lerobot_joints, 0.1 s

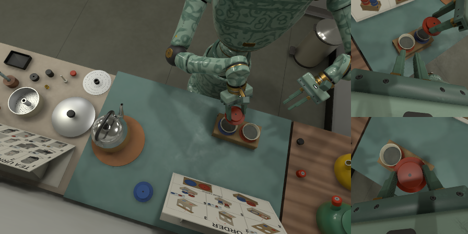R joints 52 24 -41 114 80 -121 -111, 534 -101 168, 46 22 -86, 44 -90 0, 56. L joints 56 36 -40 118 -142 91 -25, 512 82 233, 38 -60 -70, -85 -53 0, 19. Torso joints 298. Base. Camera 862 -373 1019, -34 3 -94, -3 100 5
{"right_j1.pos": 52.4, "right_j2.pos": 23.5, "right_j3.pos": -41.2, "right_j4.pos": 113.5, "right_j5.pos": 79.6, "right_j6.pos": -121.3, "right_j7.pos": -110.9, "right_grip.pos": 51, "left_j1.pos": 56.4, "left_j2.pos": 36.3, "left_j3.pos": -39.7, "left_j4.pos": 118.2, "left_j5.pos": -141.9, "left_j6.pos": 91.5, "left_j7.pos": -25.4, "left_grip.pos": 17, "t1.pos": 297.7, "forward.pos": 0.0, "left.pos": 0.0, "turn_left.pos": 0.0}

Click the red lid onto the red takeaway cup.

{"right_j1.pos": 51.3, "right_j2.pos": 19.1, "right_j3.pos": -43.7, "right_j4.pos": 111.0, "right_j5.pos": 75.8, "right_j6.pos": -117.1, "right_j7.pos": -117.5, "right_grip.pos": 49, "left_j1.pos": 56.5, "left_j2.pos": 36.2, "left_j3.pos": -39.7, "left_j4.pos": 118.2, "left_j5.pos": -141.9, "left_j6.pos": 91.5, "left_j7.pos": -25.4, "left_grip.pos": 17, "t1.pos": 297.3, "forward.pos": 0.1, "left.pos": 0.1, "turn_left.pos": 0.0}
